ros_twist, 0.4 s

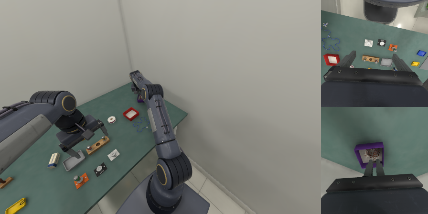R 630 -562 68, 18 -22 -96, 78 63 0, 9. L 373 -62 242, 0 0 -100, 0 100 0, 110. Camera 23 -67 658, 44 -57 -70, -79 -61 0

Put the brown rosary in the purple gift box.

right_twist: {linear: {x: 0.035, y: -0.051, z: -0.045}, angular: {x: 0.00, y: 0.00, z: 0.00}}
right_gripper: {position: 0.007}
left_twist: {linear: {x: 0.000, y: 0.000, z: 0.000}, angular: {x: 0.00, y: 0.00, z: 0.00}}
left_gripper: {position: 0.110}
